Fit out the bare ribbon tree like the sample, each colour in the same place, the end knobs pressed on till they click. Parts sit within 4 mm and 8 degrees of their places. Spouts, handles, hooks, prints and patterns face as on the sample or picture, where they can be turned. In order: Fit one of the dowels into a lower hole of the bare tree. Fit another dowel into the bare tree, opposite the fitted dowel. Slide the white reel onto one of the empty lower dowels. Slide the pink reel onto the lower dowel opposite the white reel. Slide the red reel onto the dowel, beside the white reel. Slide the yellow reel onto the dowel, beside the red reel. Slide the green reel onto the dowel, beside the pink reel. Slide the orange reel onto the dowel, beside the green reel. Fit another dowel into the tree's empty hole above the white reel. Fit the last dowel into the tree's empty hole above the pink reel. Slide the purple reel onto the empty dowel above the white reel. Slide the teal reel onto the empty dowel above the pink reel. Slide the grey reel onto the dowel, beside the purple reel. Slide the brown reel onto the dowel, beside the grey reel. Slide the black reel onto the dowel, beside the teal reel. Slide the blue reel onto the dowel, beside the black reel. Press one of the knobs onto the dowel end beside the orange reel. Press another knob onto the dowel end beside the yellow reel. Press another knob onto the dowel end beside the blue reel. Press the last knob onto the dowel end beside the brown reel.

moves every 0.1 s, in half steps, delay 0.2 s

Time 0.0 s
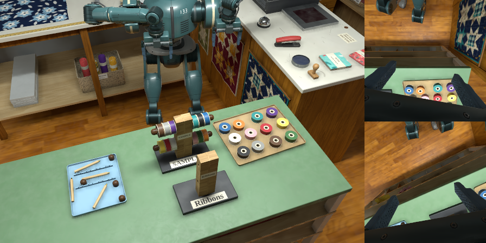C547 R471733571500600500600500510110e401689594 L554732596500600500600500509110e599674656

hold
R500504500 L500504500
R500516500e500516500 L500516500e500516500
R500532500e500534500 L500532500e500534500
R500546500e500544500 L500546500e500544500
R500554500e499548498 L500554500e502546499
R500552500e499548498 L500552500e502546499
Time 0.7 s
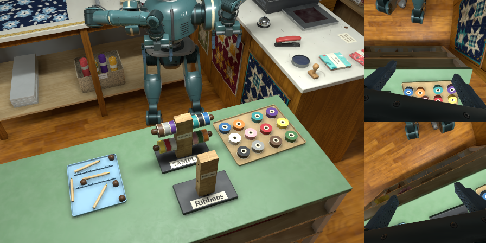C547 R471738571500600500600500510110e401693593 L554737596500600500600500509110e599678656

R500546500e500544500 L500546500e502544499
R500538500e500540500 L500540500e500542500
R500540500e500540500 L500540500e500540500
R500538500e500540500 L500538500e498540501
R500538500e501540502 L500536500e498540501
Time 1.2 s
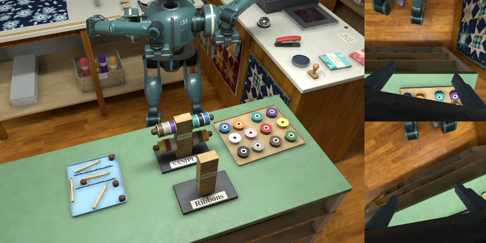C547 R471752571500600500600500509110e401707593 L554751596500600500600500509110e599692656

R500528500e502536503 L500530500e498540501
R500516500e501522502 L500516500e498526501
hold
hold
hold
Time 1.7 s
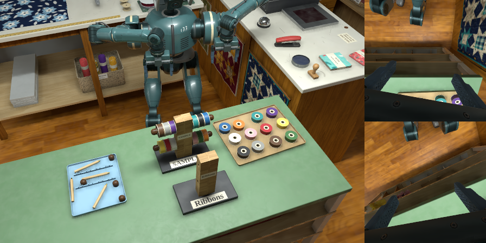C547 R471758571500600500600500510110e401714594 L554757596500600500600500509110e599699656

hold
R502496499 L493508495498500504500
R504484495 L483514487493500508500
R510460485496498498500 L469524474490498515500
R514436473493498495500 L455534466485498522500
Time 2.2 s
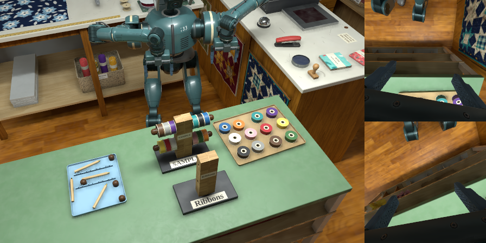C547 R471756570500600500600500509110e401713594 L552759595497600498600503509110e599700656

R516426456491498492500 L445542460481498527500
R514430441488496491500 L439544455479498531500
R503464426484494488500 L440544452477498532500
R496498421481494488500e494510497 L441542454475496533500
R490518434484496488500 L442538455476496535500
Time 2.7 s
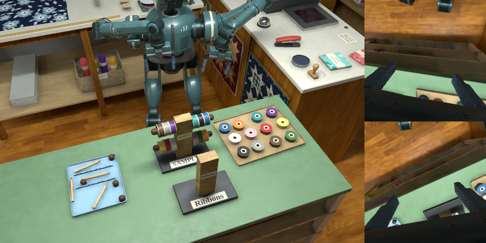C547 R475740557508599491599493513110e407710594 L538769584474595481596528509110e601704649

R491518457489498493500 L445534458476498535500
R495512480 L450532457477498532500
R499506494 L452530461477496532500
L455526462476496535500
L457522465476496535500
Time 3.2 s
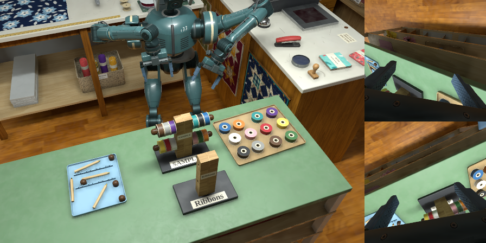C547 R473744547514598483598489516110e404713593 L523779573449577462583556502110e603710642

L461520469478496534500
L464516474480498533500e438452453
L470510476479498531500e456482452
L476506475477496532500e495530456
L483502480478496534500e525566467
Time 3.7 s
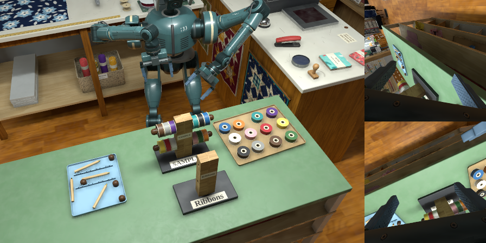C547 R473744547514598483598489516110e404713593 L513783565430549448562578491110e594706631

L486494485478496534500e532572475
L493486492478498534500e531568486
L503480501480498533500e525552495
L515470514485500530500e528534516
L524462530490502522500e535518540
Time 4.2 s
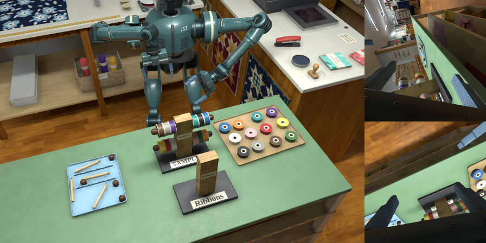C547 R473744547514598483598489516110e404713593 L511781562422515439537590475110e601722625

L530464540498506508500
L530470543506508494500
L520486539515510482500e523478572
L507504533519510473500e505466548
L498520520520508467500
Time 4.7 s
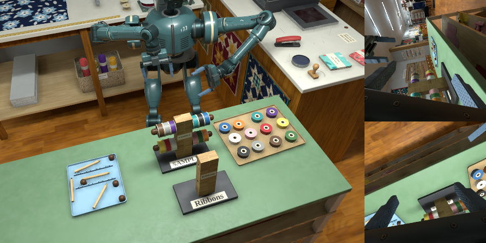C547 R473744547514598483598489516110e404713593 L517773572419513443532591474110e609722641

L489528513520508467500
L484530509520508470500
L485528506517506474500e453448474
L488522503511504480500e467468480
L492514502506504487500e478484485
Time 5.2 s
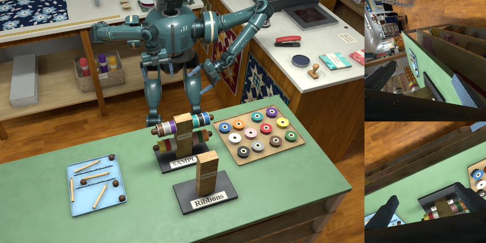C547 R473744547514598483598489516110e404713593 L515779576422542453553583486110e603710641

L496508500e488492491
L498502501
hold
hold
hold
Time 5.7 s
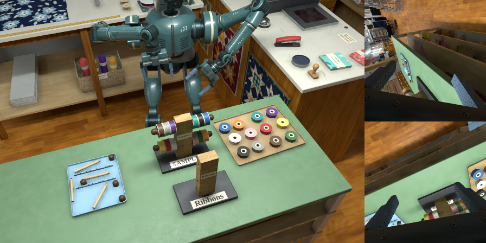C547 R473744547514598483598489516110e404713593 L514782576425550457560579488110e597705638

B503498499
B508493498
L499502498 B515488497
B522483495
B528478494
B533474492
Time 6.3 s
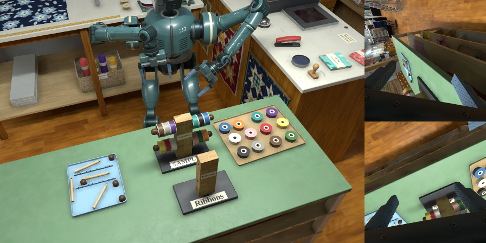C547 R470744544514598483598489515110e402713590 L511782573424550457559580488110e595706634

B537471491
B541468490
B544465490
B546463490
B547462489
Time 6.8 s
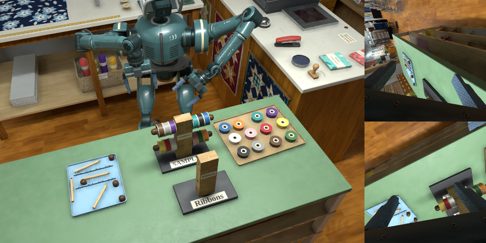C547 R452744523513598482599489512110e382713569 L493782550423550460559580486110e578706605

B548462489
B547463489
B545464489
B543466490
B540468491
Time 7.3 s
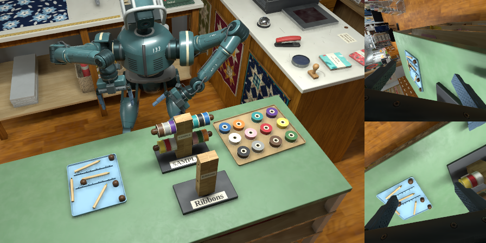C547 R430744499512598482599489508110e365713550 L472782525422550463558580484110e561706580

B536472492
B531476493
B525480494
B519484495
B513489497
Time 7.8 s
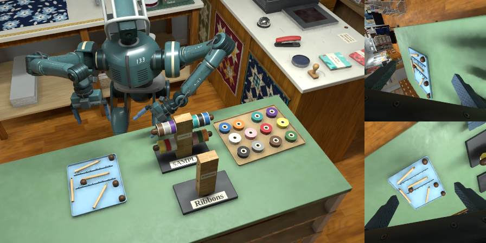C547 R408744478512598482599489505110e344713530 L452782502420550466558580482110e541706553

B507495498
hold
hold
hold
hold
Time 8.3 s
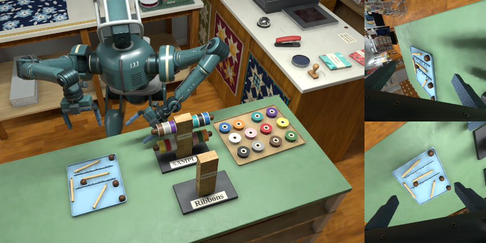C547 R403744474512598481599489504110e341713527 L447782497420550466558580481110e538706549

hold
R497498502
R493498504499502498500
R491498505
R490498503
R494498501
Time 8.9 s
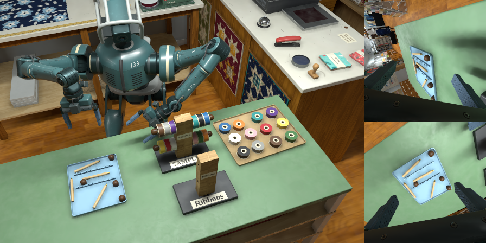C547 R403744474512597481599489503110e340713528 L447782497420550466558580481110e538706549

hold
hold
R491502501500510500500 L511490507496502500500e504492519
R478504501499522498500 L527476514491506501500e508480542
R459506501499538498500 L548458527485510502500e513468574
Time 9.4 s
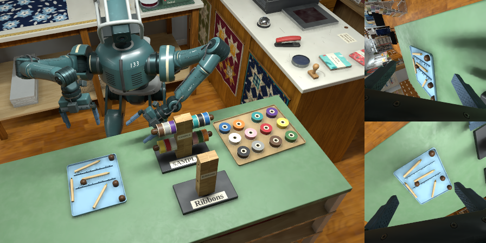C547 R401743474512597481599488503110e338713528 L447782497420550466558580481110e538706549

R443510501500552496460 L565444536478512501500e514462600
R432512502499564494460 L575438542473516502500e517472617
R427514501497568495460 L583436544470518501460e518486622
R427514501497570495460 L588440544470518501460e518500622
R427512501496570493460 L590444543468520500460e514512612
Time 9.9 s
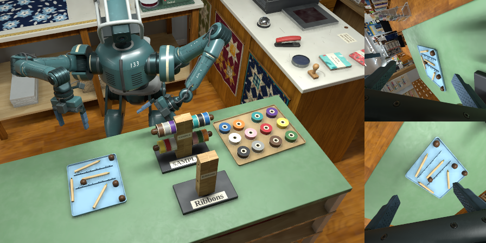C547 R387746475506597476590484459096e328714535 L463769506416542467553575460110e542698577

R429514502495566491460 L591450542462522499460
R436512500493560492460 L598454540459522496460
R453508499495544496468 L602464536453520495460
R470506501498528497500 L606474531449520492460
R487502501499514498500 L607486521447518492500
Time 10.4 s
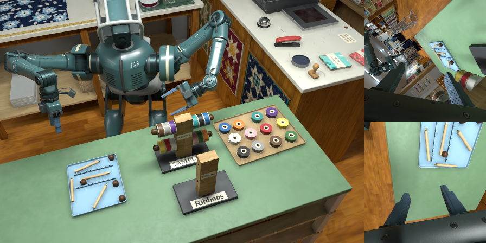C547 R369749475496596471551477417051e320716542 L487755518410533470544556429068e544703602

R496500500 L598494513446514490500
L575500505456510491500
L548502500469506495500
L524500498485502497500
L508500498
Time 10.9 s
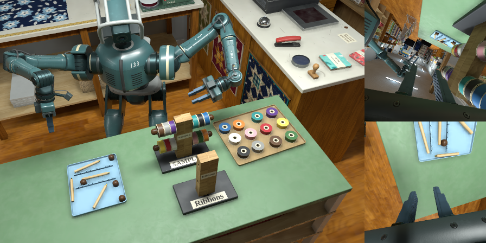C547 R367750475495595471543476413032e319716543 L510753522409527469536519409032e548711609

hold
hold
B500499504
B500494516
B501487534
B503480549
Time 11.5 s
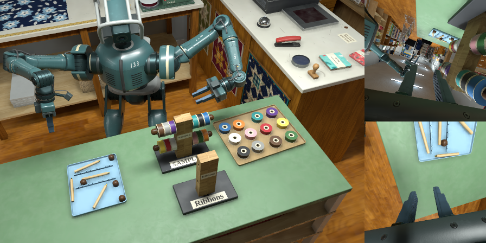C547 R367750474495595471544476413032e319716541 L513753523409526468536512408032e548713611

B504476560
B504474566
B503475566
R500500500 B503477560
B503482548
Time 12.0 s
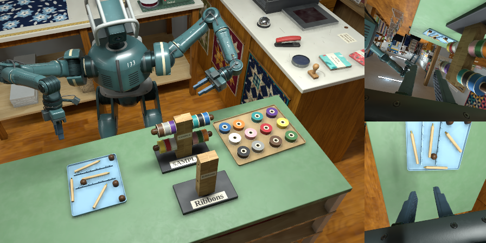C547 R382750463501596470560476424032e322716516 L516753539417526450554512417032e531713634

B502487533
B501494516
hold
hold
hold
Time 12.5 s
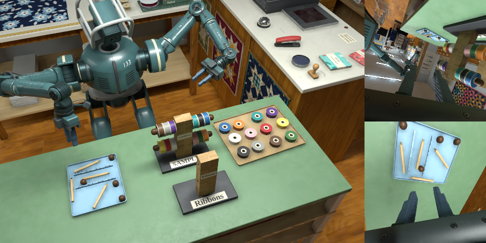C547 R393750457505596471570476433032e325716504 L515753550425526439565512425032e520713644

hold
R497496499 L494512501493504495500
R491492496500504500500 L487526501485508486500
R473478490498514497500 L474544499472516475500
R456468484496526493500 L462558494461524465500
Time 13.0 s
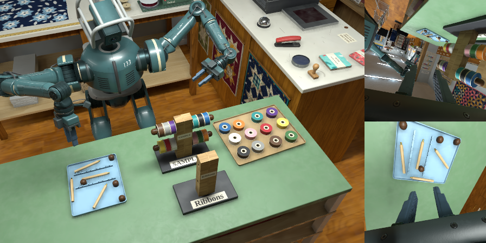C547 R393750457505596471570476432032e325716504 L515754550424525440564510424032e521714644

R444472479494538490500 L452562489454530457500
R440482477494546490500 L445558481454532453500
R451494483496542489500 L439550475456534452500
R469500490497530490500 L436544470457536453500
R486502496498516497500 L434536462459538454500
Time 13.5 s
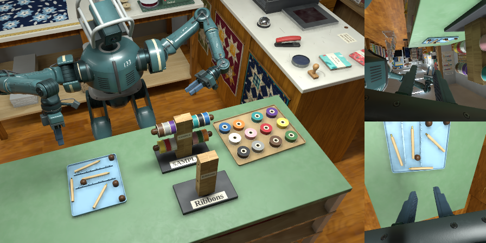C547 R381744452502594466547469418032e320716508 L504768548420531448541464416032e527724643

L434528458462536455500
R502502499 L430524455463536457500
L428520452466538457500
L428516447467536459500
L427512443465536460500e535638380
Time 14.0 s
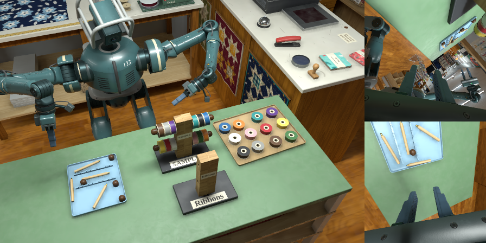C547 R377744451501594465534467412032e318718509 L484778536421549463484426435032e541741627

L428510440465534460500e514632357
L423508436467536459500e495606336
L422508434468536461500
L419508432467536464500
R500500500 L419510432467538466500
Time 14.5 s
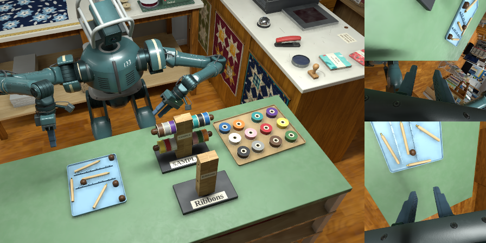C547 R377744451501594465534467412032e318717509 L467780522430565470443424468032e545768598

L417508433467538466500
L416510431468538468500
L413510430469540470500
L410512429470542471500
L411514431469540474500
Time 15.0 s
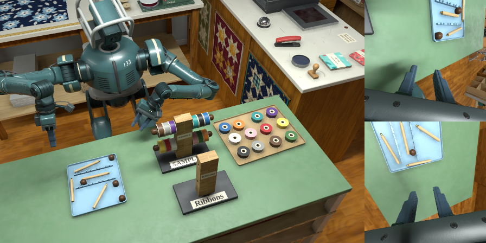C547 R377744451501594465534467412032e318717509 L445782503443577470418444514032e531773559

L412518433470540476500
L410520432471542478500
L408522433473544481500
L412524436474544483500
L415526441475542485500
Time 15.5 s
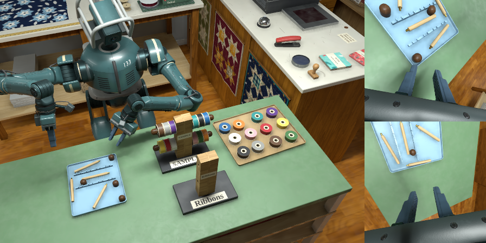C547 R377744451501594465534467412032e318717509 L418787483451582469423477560032e504768533

L423528447479538487500
L442522460484528493500
L464514474491518496500
L484508488495510499500
L495504496
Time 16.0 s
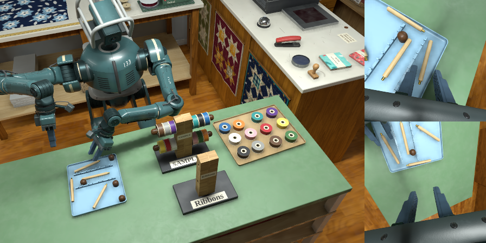C547 R377744451501594465534467412032e318717509 L399793470452582470446499584032e486766526

hold
hold
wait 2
L500500500500500500488
hold
hold
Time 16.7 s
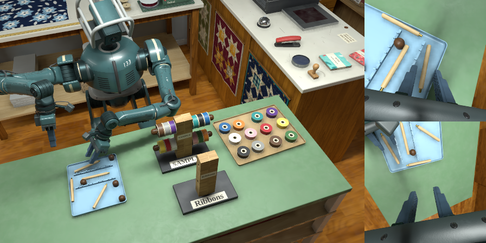C547 R377744451501594465534467412032e318717509 L398793469451582470449500586032e486766526

hold
L497502499
L494508497
L487516494
L480524489
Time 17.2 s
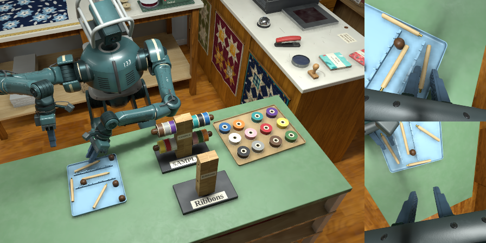C547 R377744451501594465534467412032e318717509 L397794469451582470449500586020e485766526

L477528488501500502500
L482530492
L490528494
L495524499
L497516499
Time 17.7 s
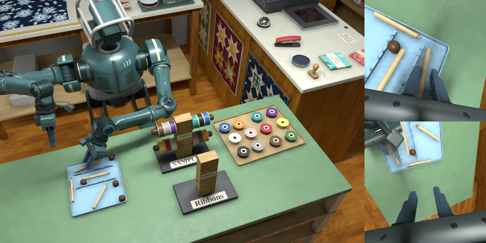C547 R377744451501594465534467412032e318717509 L393800467451582471449499586020e480769525

L500510500
L502508499
hold
hold
L502504499
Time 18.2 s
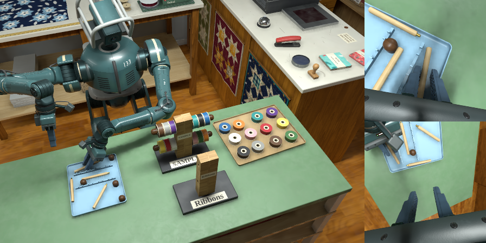C547 R377744451501594465534467412032e318717509 L392803467450581471449500586020e480770526

L502500499502500499480
hold
hold
hold
hold
L498496501
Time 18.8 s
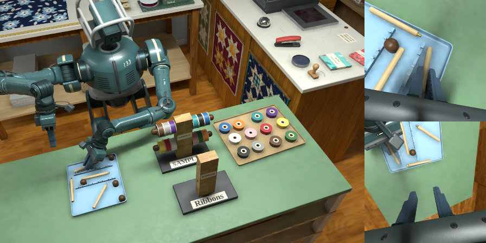C547 R377744451501594465534467412032e318717509 L392803466450582471449499586010e480770526

L500488500
R497502499499504498500 L501470502
R494508497500510496500 L503454505
R481520495499526491500 L509436516
R469534490498546485500 L513422527497500499500
R457544486498562480500e473520513 L520414539
